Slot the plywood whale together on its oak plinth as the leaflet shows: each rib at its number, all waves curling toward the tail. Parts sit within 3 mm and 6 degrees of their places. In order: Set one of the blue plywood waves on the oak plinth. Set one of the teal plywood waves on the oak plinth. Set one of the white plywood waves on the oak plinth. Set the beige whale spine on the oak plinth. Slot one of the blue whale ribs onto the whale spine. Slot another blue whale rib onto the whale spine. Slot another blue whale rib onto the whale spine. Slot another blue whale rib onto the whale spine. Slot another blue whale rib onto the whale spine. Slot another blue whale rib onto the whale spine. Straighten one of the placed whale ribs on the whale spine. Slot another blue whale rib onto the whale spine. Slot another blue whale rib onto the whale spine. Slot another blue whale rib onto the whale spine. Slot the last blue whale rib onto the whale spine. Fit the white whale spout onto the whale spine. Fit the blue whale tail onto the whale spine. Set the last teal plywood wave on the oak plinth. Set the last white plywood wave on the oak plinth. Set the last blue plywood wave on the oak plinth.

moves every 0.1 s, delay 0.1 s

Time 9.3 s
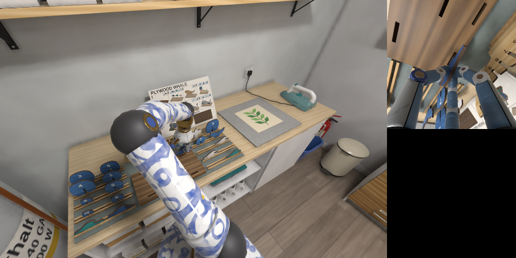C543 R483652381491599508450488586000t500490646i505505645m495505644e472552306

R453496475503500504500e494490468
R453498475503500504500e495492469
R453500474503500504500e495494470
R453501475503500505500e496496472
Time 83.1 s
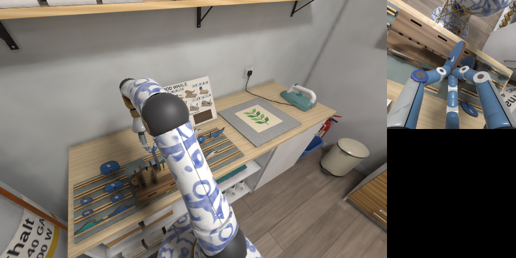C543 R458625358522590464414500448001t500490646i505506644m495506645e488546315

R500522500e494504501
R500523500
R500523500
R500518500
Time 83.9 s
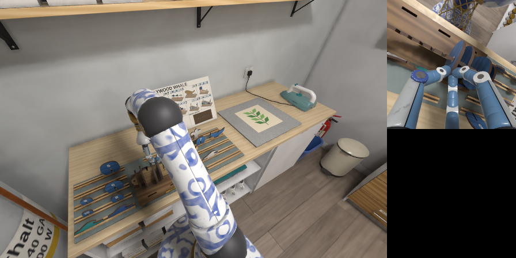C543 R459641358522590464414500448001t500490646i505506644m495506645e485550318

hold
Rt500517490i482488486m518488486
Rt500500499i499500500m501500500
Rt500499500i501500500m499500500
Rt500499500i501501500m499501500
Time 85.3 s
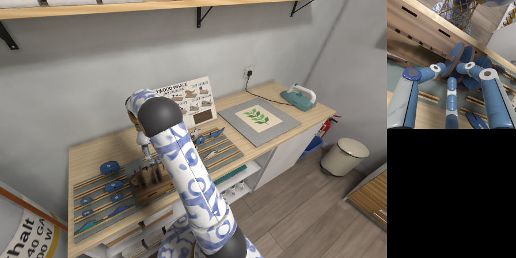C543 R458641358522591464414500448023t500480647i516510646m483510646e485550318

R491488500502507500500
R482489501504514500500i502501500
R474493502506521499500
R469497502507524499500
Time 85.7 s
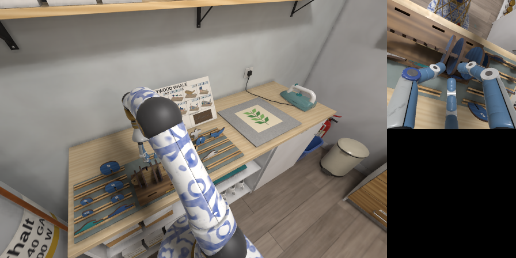C543 R451637358516592466406504466026t500479647i518511646m482510646e483550317

R468499502508524499500
R468501502508524499500
R468502502508524500500
R468503502507524500500
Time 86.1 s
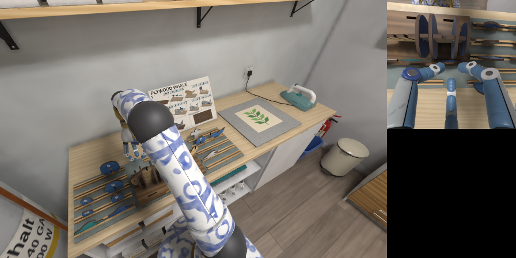C543 R439637359508596472400508497026t500479647i518511646m482510646e480551315

R469503501507524500500
R469504501508525500500
R469505502508524500500
R468506502508524500500
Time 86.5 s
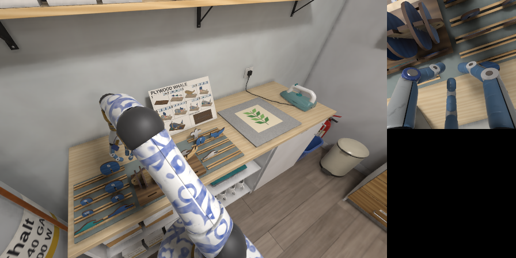C543 R425639360500598481406507534026t500479647i518511646m482510646e475553312

R468507502508524499500e481509488
R468507501508525499500e480511487
R468507501508525500500e480512489
R469508502508524500500
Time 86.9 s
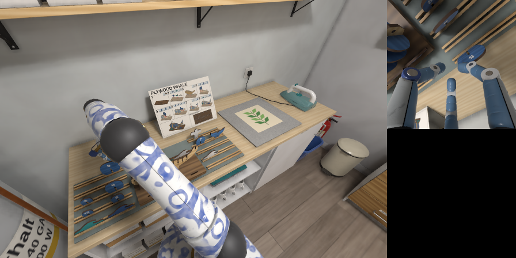C543 R411642361498600493424503565026t500479647i518511646m482510646e467557308

R471509501507522500500
R477511500506518500500
R485510500504512500500
R493506501502506500500
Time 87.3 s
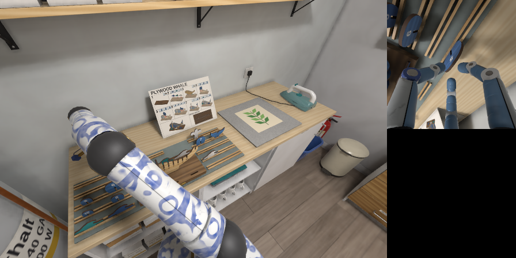C543 R400647361498600503448496585026t500479647i518511646m482510646e458565304

hold
hold
hold
R500505499t500503500i498499500m502499500
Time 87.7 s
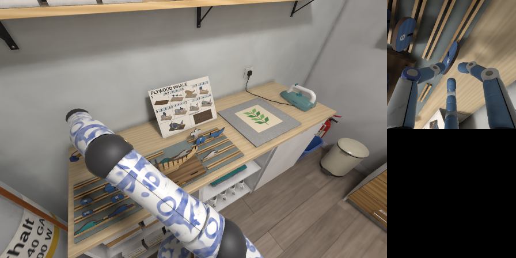C543 R399648361498600504450495586026t500479647i518511646m482510646e458565304

R500510500t500505500i496498500m504498500
R500512500t500505500
R500510500t500505500i496497500m504498500
R500506500t500505500i496497500m504498500
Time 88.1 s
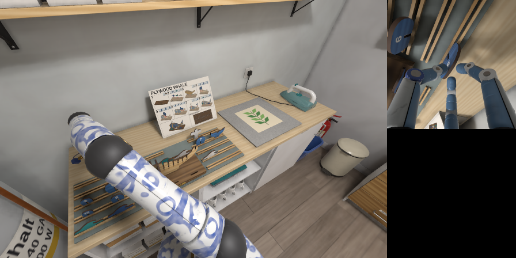C543 R399652361498600504449495586017t500485647i515509647m485508646e457567305

Rt500505500i496497500m504498500
Rt500505500i496498500m504498500
Rt500500499i499500500m504497500
Ri500500499m505497499
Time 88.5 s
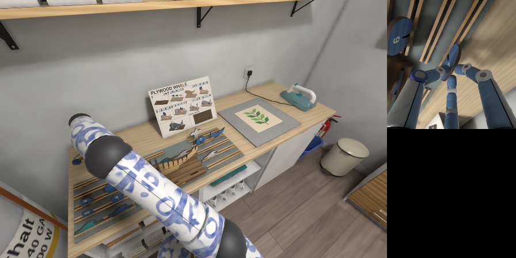C543 R399653361498600504449495586010t500488648i512507647m489508647e457567305

Rm505496499
Rt500509496i491494495m507495495
Rt500522488i476486484m520487484
Rt500531479i467480471m530481470
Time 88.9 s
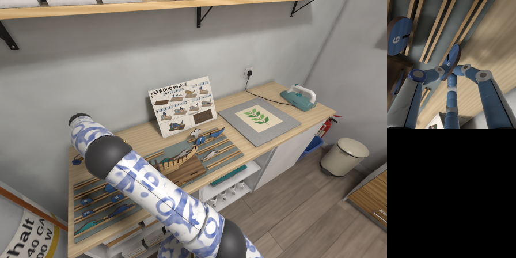C543 R399653361498600504449495586002t500489646i506506644m495506645e457567305

Rt500532477i469479469m531479468
Ri469480469m530479469
Rt500530478m531479467
R500498500
R500491500
R502482499500498500500
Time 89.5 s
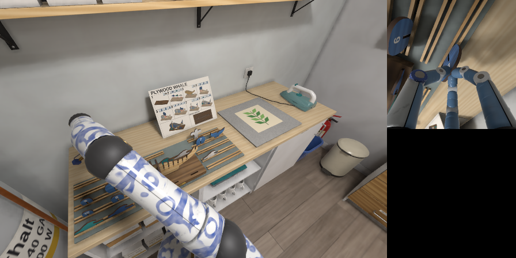C543 R399652361498600504449496586000t500490645i505506644m495505644e457567305

R512475498500491500500
R523471497500483500500
R531470497500477499500
R534470497500474498500
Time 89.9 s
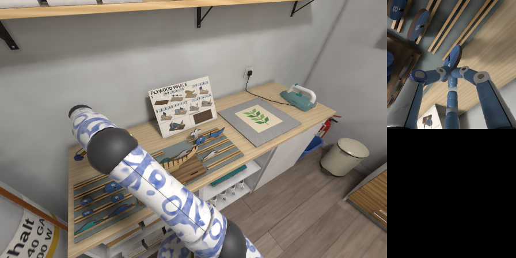C543 R407640360497600504432495573000t500490645i505506644m495505644e465556303

R536471497500474498500
R538472496499473498500
R539473496499473498500
R539474496499473498500
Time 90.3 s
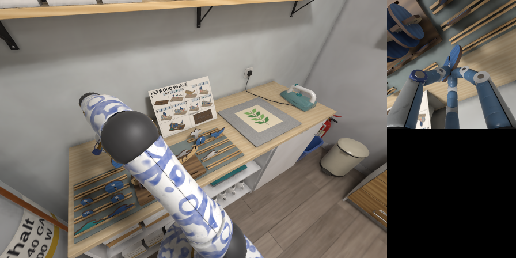C543 R421630359497600502411496546000t500490645i505506644m495505644e475547301

R540476496499474498500
R541478496499474498500
R542480496500473498500
R542482496500473498500
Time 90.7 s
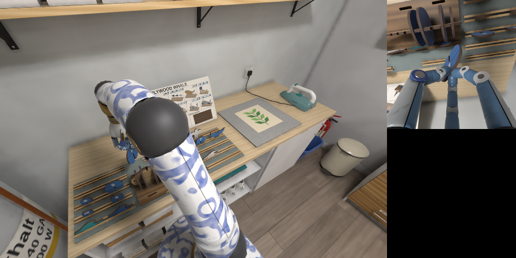C543 R440619358498600501400498503000t500490645i505506644m495505644e492536296

R543485496499473498500
R545490496499474498500
R544499496499474498500
R540507496499475498500
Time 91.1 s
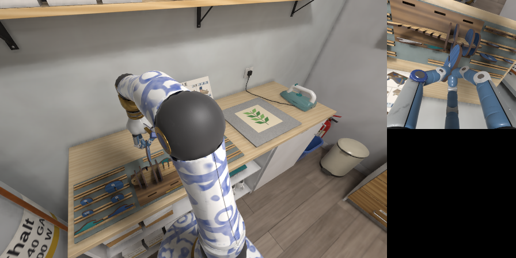C543 R459615356499600500406499465000t500490645i505506644m495505644e504532292

R528512498500483498500
R515514499500491499500
R506509499500496499500
R501503500
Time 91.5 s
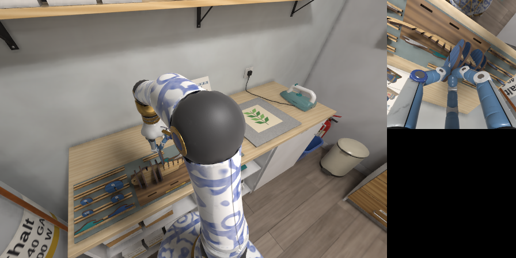C543 R467620355500600500414500449000t500490645i505506644m495505644e508531290

R500500500
hold
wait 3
R500504500499499501500
R501509501498499501500
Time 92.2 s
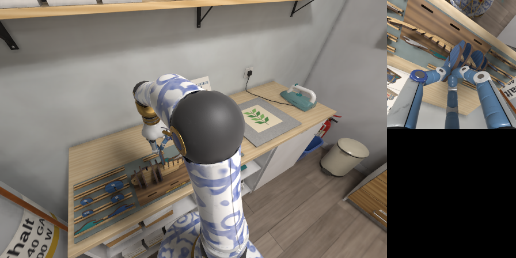C543 R467620355501600500414500449000t500490645i505506644m495505644e508531290

R501516501498499501500
R500520500
R500523500
R500525500
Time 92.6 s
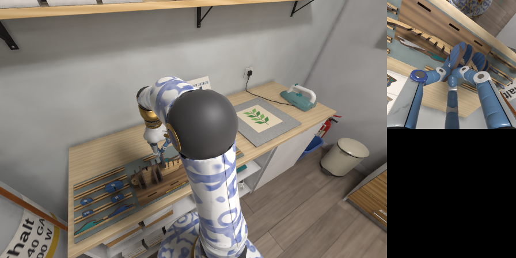C543 R467627355499600497415498448000t500490645i505506644m495505644e505532293

R500525500e489504506
R500524500
R500520500
R501515500
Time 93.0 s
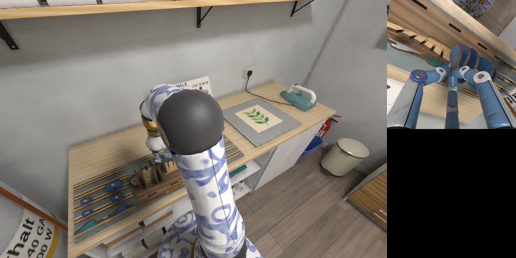C543 R467638355499600497415498448000t500490645i505506644m495505644e501534296

hold
R500502500
hold
hold
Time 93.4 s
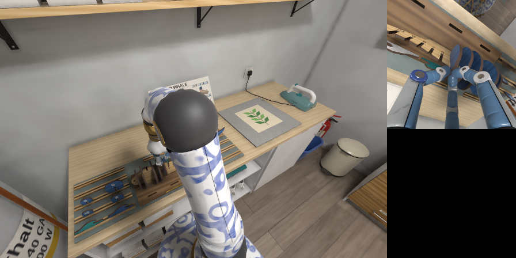C543 R467641355499600497415498448000t500490645i505506644m495505644e500534297

Rt500524485i476484478m525483477
Rt500508496i491494494m510494494
Rt500499500i500500501m499500500
Rt500499500i501500500m499500500
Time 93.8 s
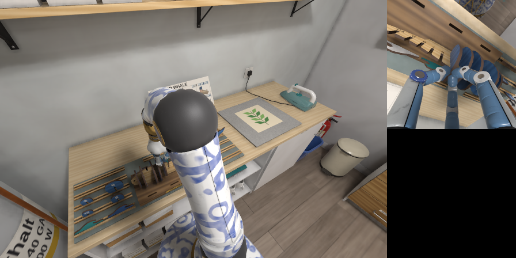C543 R467641355499600497415498448001t500489646i505506644m495506645e500534297

Rt500499499i501501499m499501499
Rt500499499i501501499m498501499
Rt500495499i505502500m494503500
Rt500493500i507502501m491503501
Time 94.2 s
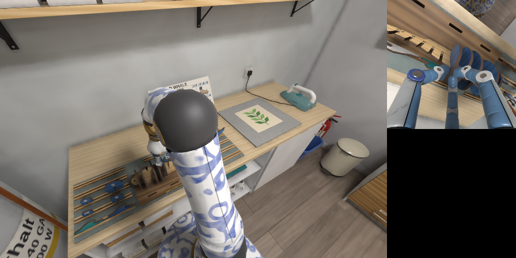C543 R467641355499600497415498448007t500486646i507508644m492508644e500534297

Rt500495501i508502502m492502502
Ri506501502
hold
hold
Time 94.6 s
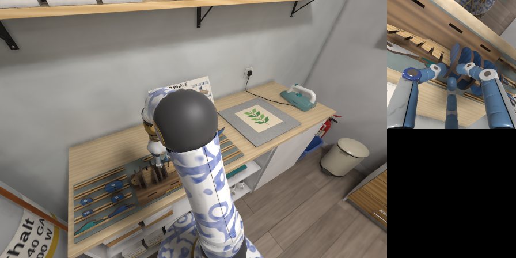C543 R467641355499600497415498448022t500480646i516510646m484510646e500534297

R497493499500503500500t500498500i502501500m498501500
R493486498500507500500i502501500
R484483495500515500500
R476484492500521500500
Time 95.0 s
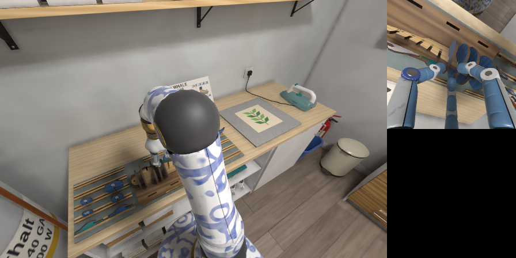C543 R463636354499600498409498458026t500479646i518510646m482511646e500533295

R470488491500524500500
R469492490500524500500
R468497490500524500500
R468500490500525500500
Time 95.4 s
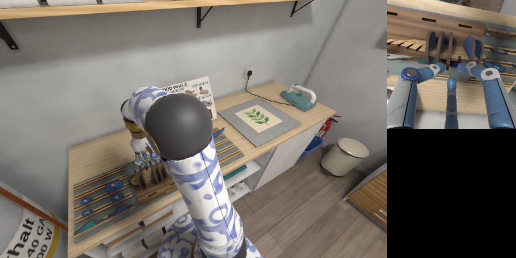C543 R451633350499600499400499492026t500479646i518511646m482511646e496534293

R467503490500525500500
R467505490500525500500
R469507490500524500500
R470509491500524500500
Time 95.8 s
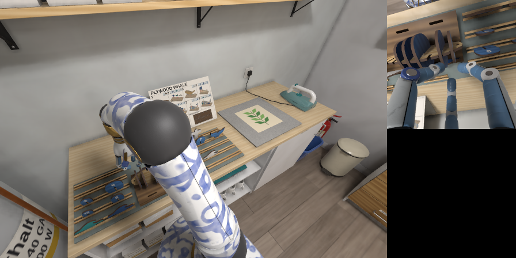C543 R438634346500600499403500525026t500479646i518511646m482511646e490536293

R469511491500525501500
R469513491500525501500
R471515491500524500500e475513495
R472516491500524500500
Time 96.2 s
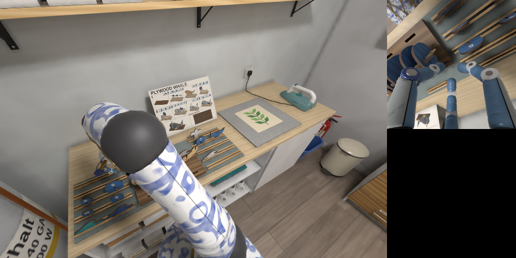C543 R424640342500600499421501561026t500479646i518511646m482511646e478543292

R473518491500525500500
R476520493500523501500
R483519495500517501500
R490515497500511501500
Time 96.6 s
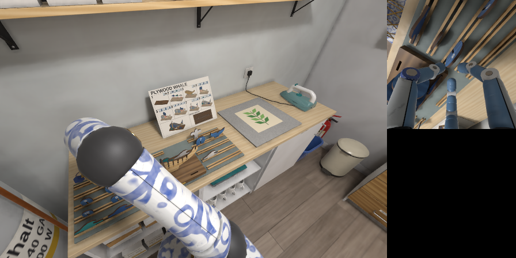C543 R414648338501600499445501584026t500479646i518511646m482511646e468549291

R496508499
hold
R500500500500500500500
hold
